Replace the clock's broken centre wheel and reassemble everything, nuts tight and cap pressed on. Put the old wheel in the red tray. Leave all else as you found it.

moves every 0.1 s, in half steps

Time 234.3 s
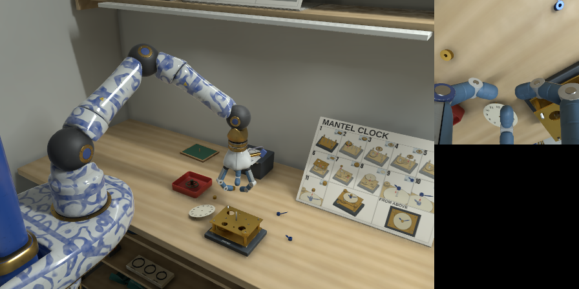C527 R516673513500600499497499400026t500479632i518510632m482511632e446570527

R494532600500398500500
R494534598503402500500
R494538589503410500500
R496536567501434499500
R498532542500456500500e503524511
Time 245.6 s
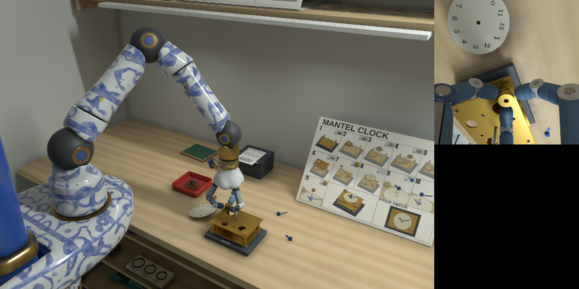C527 R509676491500600500598500520025t500479632i517510632m482510633e454554505

R500498500501386501500
R500500500499386501500
R501498499499386501500
R500498500499386501500
R500498500500384500500
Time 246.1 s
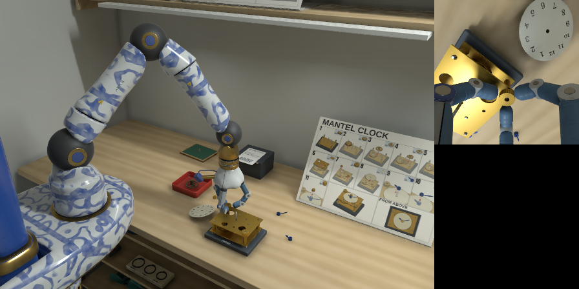C527 R509676491500600500529500596025t500479632i517510632m482510633e457550495

R500500500501386501500e508492466
R500500500500386500500
R499500501499386501500
R500498500499388501500
R501498499500392500500
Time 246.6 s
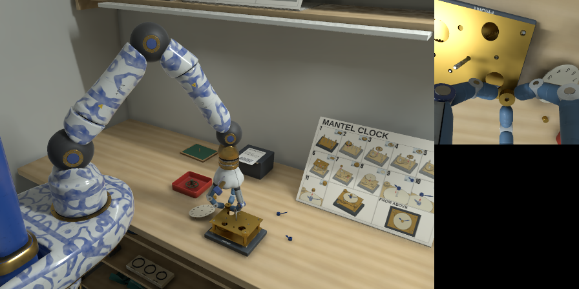C527 R509676491500600500430500571025t500479632i517510632m482510633e459549485

R500498500500434500500
R500500500500478500500
hold
R500500500
Rt500503501i498499501m503499500
Rt500505501i496498501m505498500
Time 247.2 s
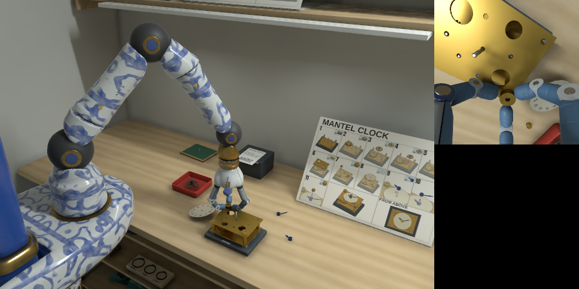C527 R509676491500600500417500556025t500479632i517510632m482510633e460548482

R500500500500504500500t500505500
R500500500500510500500t500500499i499499499m501500499
R500500500500520500500t500502498i495497496m504498497
R500500500500556500500t500506495i490494492m509495493
R500500500500594500500t500505497i492496494m507496495e492504534
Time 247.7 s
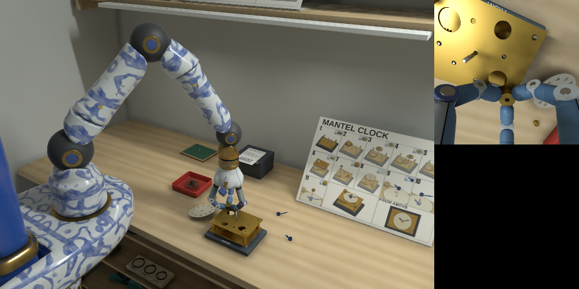C527 R509676491500600500431500573015t500485631i514507632m487508631e460548484

R500498500501612499500i492496495m506496496
R500498500501616499500t500505498i491496494m508495495
R500498500500618500500t500506496i489495492m509494493
R500498500500618500500t500507495i487494491m511493492e491510544
R500498500500614500500t500509494i486493489m513493490
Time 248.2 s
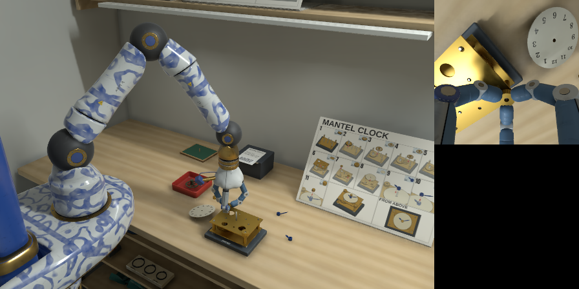C527 R509676491500600500532500595014t500485631i513507631m487507631e457550494

R500498500500616500500t500510493i485492488m514492489
R500498500500616500500
R500498500501618499500
R500498500501618499500e486520543
R500498500500616500500
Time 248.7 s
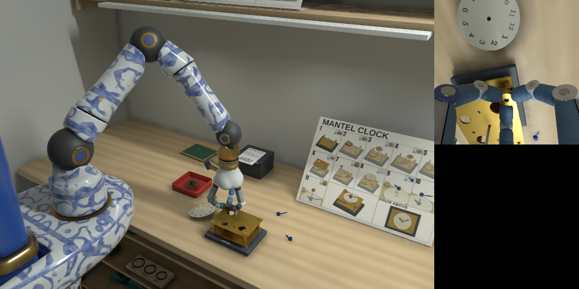C527 R509676491500600501599500515014t500485631i513507631m487507631e454554505

R500498500500616500500
R500498500500614500500
R500498500499616499500
R500498500499616499500
R500498500500616500500m516493489e490528538
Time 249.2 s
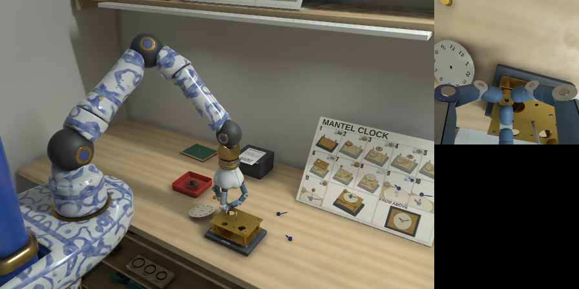C527 R509676491500600500559500419013t500485631i512507631m487507631e452561515

R500498500500616500500
R500498500499616499500
R500498500500618497500t500509494i487491489m515494489
R500498500500618497500e490530530
R500498500500616500500
